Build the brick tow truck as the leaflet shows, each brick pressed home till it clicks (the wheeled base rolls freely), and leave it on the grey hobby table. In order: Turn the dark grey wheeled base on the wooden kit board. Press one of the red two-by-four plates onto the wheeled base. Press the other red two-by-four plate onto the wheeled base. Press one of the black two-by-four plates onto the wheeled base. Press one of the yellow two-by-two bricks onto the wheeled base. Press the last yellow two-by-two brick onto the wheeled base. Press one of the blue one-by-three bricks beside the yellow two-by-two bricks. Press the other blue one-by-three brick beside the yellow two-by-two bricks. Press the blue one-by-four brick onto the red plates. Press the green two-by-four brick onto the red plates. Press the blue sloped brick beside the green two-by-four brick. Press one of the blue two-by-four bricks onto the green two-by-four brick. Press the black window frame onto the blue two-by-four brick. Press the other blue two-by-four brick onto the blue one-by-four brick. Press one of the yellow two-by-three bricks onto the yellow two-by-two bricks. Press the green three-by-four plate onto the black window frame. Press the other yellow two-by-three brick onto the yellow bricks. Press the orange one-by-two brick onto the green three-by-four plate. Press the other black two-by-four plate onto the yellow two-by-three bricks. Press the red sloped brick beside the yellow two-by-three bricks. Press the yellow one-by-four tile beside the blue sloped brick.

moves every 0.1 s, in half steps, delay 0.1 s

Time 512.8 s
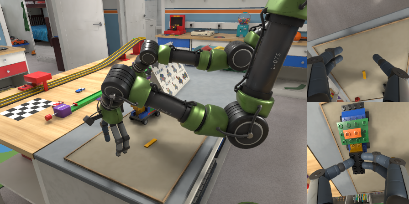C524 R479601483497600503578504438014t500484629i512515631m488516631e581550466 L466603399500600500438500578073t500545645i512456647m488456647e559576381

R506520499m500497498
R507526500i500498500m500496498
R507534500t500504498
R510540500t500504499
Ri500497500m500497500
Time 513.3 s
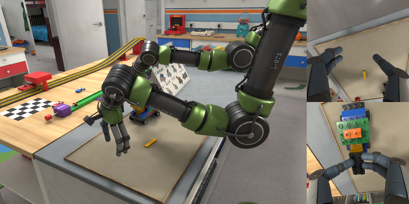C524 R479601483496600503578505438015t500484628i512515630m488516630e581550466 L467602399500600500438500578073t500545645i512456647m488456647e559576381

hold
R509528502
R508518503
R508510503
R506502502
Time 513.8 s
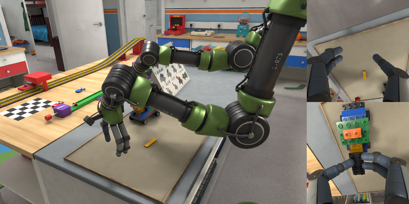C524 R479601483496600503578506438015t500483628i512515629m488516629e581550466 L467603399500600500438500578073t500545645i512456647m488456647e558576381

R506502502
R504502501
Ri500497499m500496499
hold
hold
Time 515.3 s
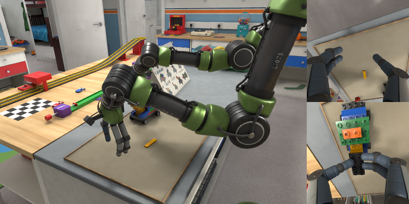C524 R479603483496600505578506438015t500483628i512515629m488516629e581549466 L467602399500600500438500578073t500545645i512456647m488456647e558576381

R507508500497500498500
R506500502497500498500 L502498501
R507498500497500498500
hold
R506500499
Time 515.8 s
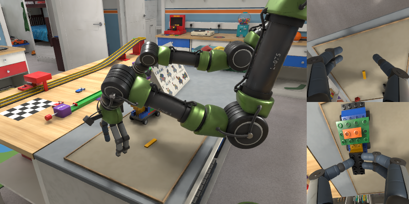C524 R479602483497600503578504438015t500484629i512515630m488516630e581550466 L466603399500600500438500578073t500545645i512456647m488456647e559576381

hold
hold
Rt500502499i500499499m500498499
R504498501t500500499i500501500m500501500
R504494501t500498500i500502500m500502500
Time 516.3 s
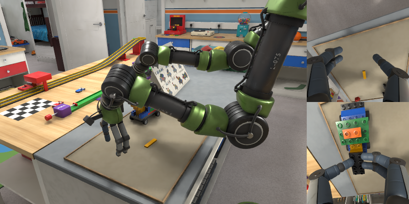C524 R479602483497600503578504438015t500483629i512515630m488515631e581550466 L466602399500600500438500578073t500545645i512456647m488456647e559576381

R506488499t500497500i500503500m500503500
R514470498500502500500t500496500i500504500m500505500
R528458496499506502500i500504500
R562470494499518502500t500498500
R596494490499532502500
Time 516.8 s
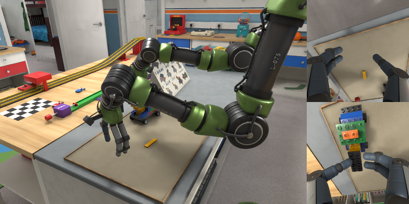C524 R482598483497600503577504436024t500479629i512519630m488520631e582551466 L466603399500600500438500578073t500545645i512456647m488456647e559576381

R621520486498546499500
R631534484497556500500
R632540485497564498500
R632544485497568498500
R632544485497572498500
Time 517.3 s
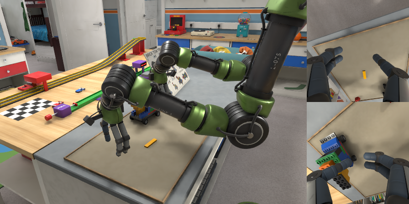C524 R505602480498600502551503414025t500479629i512520630m488521631e599563463 L467602399500600500438500578073t500545645i512456647m488456647e559576381

R632544485497572498500
R632544485497570498500
R631544486497568498500
R631546486498562499500
R626548486500554497500
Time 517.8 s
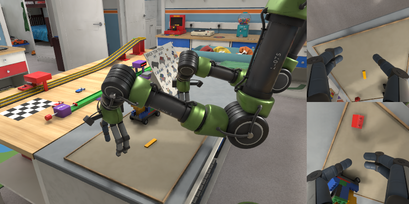C524 R531611477499600500505500400025t500479629i512520630m488521631e616572462 L467603399500600500438500578073t500545645i512456647m488456647e559576381

R605546487500540497500
R577540491500528497500
R545532497
R521524499
hold
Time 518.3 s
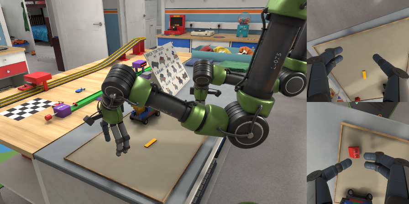C524 R549619475500600500481500402025t500479629i512520630m488521631e631575461 L467603399500600500438500578073t500545645i512456647m488456647e559576381

R503506500
hold
hold
R500512503t500504501i500496501m500496500
R499522504m500495500
R499528504t500505500i500495500m500495500
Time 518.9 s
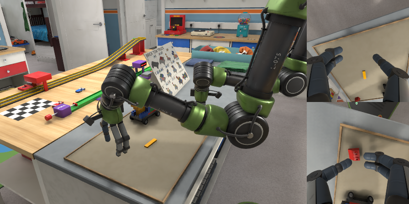C524 R549621475500600500481500402023t500479629i512520630m488520631e631576462 L467603399500600500438500578073t500545645i512456647m488456647e559576381

R500526503t500505497i500496498m500496498
R502518501t500501500i500499500m500499500
R502512501
R502506501t500499501i500500501m500500501
hold
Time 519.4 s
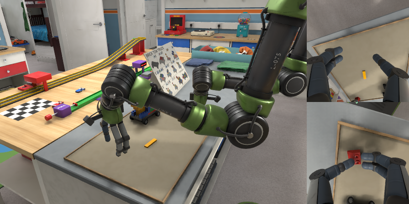C524 R549626476500600500481500402014t500484629i512515631m488515630e631576462 L467603399500600500438500578073t500545645i512456647m488456647e559576381

hold
hold
Rt500505500i500495500m500495500
hold
Rt500505500i500495500m500495500
Rt500501500i500499500m500499500
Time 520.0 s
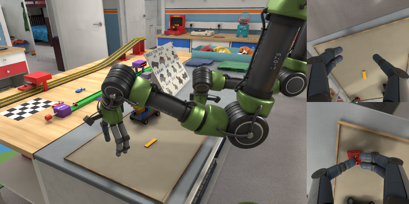C524 R549626476500600500481500402008t500487630i512512631m488512631e631576462 L467603399500600500438500578073t500545645i512456647m488456647e559576381

Rt500502498i500497498m500498498
Rt500503497i500497497m500497497
R503498500t500503498
R503492500t500503499i500496498m500496498
R500478500500502507500m500497499
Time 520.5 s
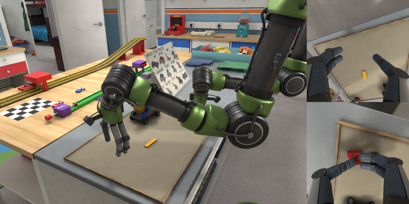C524 R549626476500600500481500402004t500489628i512511630m488511630e631576462 L467603399500600500438500578073t500545645i512456647m488456647e559576381

R497458500501506518500
R486446502502520534500t500501502i500498502m500499502
R484456501501524531500t500503502i500497502m500497502
R487474500t500503501i500496501m500496501
R494490501498508509500t500501499i500499499m500499499
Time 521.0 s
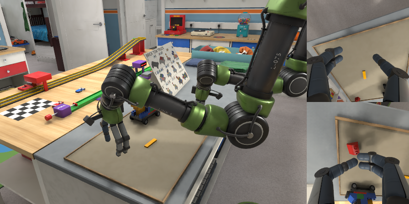C524 R546618476485599502472497404000t500492629i512507631m488507631e635576462 L467602399500600500438500578073t500545645i512456647m488456647e559576381

Rt500503498i500497498m500497498
Rt500503498i500497498m500497498
Rt500503499i500497499
Ri500498500m500499500
Rt500501500i500499500
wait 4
R519488517 L521496519500506500500t500494493i500506492m500506492
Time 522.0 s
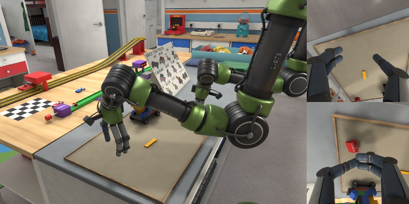C524 R545618476483599501470496405000t500494629i512504630m488505630e635576462 L467603399500600500438500578073t500545645i512456647m488456647e559576381

R541476539t500496500i500504500m500504500 L541494541502514501500t500487484i500512484m500512484
R566462565500502497500t500490501i500510501m500509501 L568490569503528500500t500488486i500511486m500511486
R584454581499502494500t500488501i500513501m500512501 L587488587504538501500t500492493i500506494m500506494
R594448591500504493500i500510500 L597486597507546500500t500495498i500503499m500503499
R597446594499504492500t500495500 L601488599507552500500t500499499i500501499m500502499
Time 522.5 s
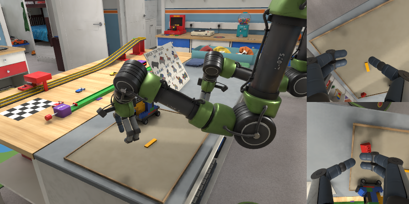C524 R555612486485599501470496405012t500484629i512514631m488514631e641577463 L477601410500600501450499587045t500531631i512469632m488469632e564576381

R597446597499504492500 L601488602507558500500t500499498i500502498m500502498
R597446597499504492500 L601488602509564502500t500499499
R597446597500504490500 L601488602509568502500m500501499
R597446597500504490500 L601488602510570503500i500501500
R597446597500504490500 L601488602509572504500
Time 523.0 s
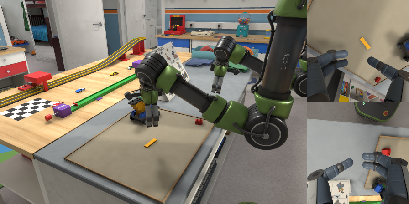C524 R575601506490600500467496406019t500481629i512517630m488517631e650577462 L497599430500600506490494599041t500529630i512471631m488471630e573577380

R597446597502504491500 L601488602511576506500
R597444597502504491500 L601488602511578506500
R596444595502504491500 L601488602512580507500
R596444595502504491500 L599488601511580508500
R594446594502504491500 L599488601512580511500
